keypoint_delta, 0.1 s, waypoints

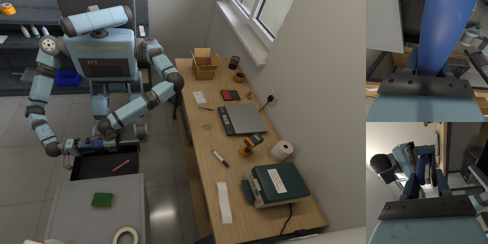R -388 863 474, 99 -2 16, 2 100 1, 39. L -283 877 490, -1 100 0, -17 0 99, 38. Camera 1207, 8 79 61, 99 -11 0

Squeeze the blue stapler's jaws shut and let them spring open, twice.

R500507500499513500500475500 L498499501510501461497500535
